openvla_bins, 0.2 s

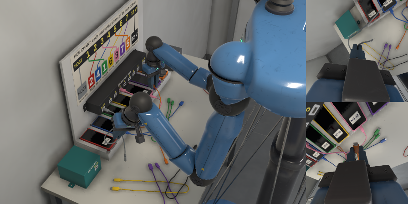R 0 -82 1857, -2 74 67, 80 -39 46, 15. L -133 119 1453, -42 52 75, 87 1 49, 3. Base. Camera 2106, 1 -75 -66

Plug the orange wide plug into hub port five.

105 114 127 132 86 97 1 128 128 128 128 128 128 14 128 128 128
